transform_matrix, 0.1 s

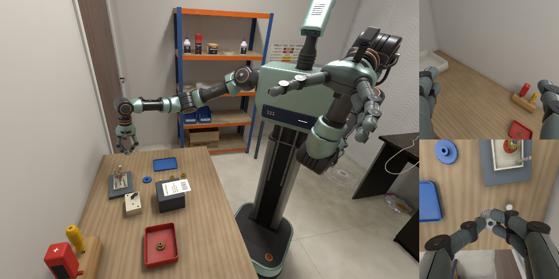R 480 -648 127, 5 -4 -100, 77 -64 7, 6, tips 0 -12 146, 12 9 146, -12 12 147. L 634 118 607, 92 -24 -31, -22 -97 12, 126, tips 0 75 145, 12 -74 147, -12 -74 147. Base. Camera 989 133 724, -73 -44 -52, -54 84 5
right matrix: 0.637 0.769 0.052 0.480 0.771 -0.635 -0.044 -0.648 -0.001 0.068 -0.998 0.127; gripper: 0.006; thumb: 0.000 -0.012 0.146; index: 0.012 0.009 0.146; middle: -0.012 0.012 0.147
left matrix: 0.325 -0.215 0.921 0.634 0.043 -0.969 -0.242 0.118 0.945 0.118 -0.305 0.607; gripper: 0.126; thumb: 0.000 0.075 0.145; index: 0.012 -0.074 0.147; middle: -0.012 -0.074 0.147
base: 0.000 0.000 0.000

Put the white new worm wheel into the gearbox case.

right matrix: 0.637 0.769 0.051 0.481 0.771 -0.635 -0.043 -0.649 -0.001 0.067 -0.998 0.126; gripper: 0.000; thumb: 0.000 -0.008 0.144; index: 0.012 0.008 0.146; middle: -0.012 0.007 0.145
left matrix: 0.326 -0.215 0.921 0.635 0.044 -0.969 -0.242 0.116 0.945 0.119 -0.306 0.606
base: -0.034 -0.042 0.120
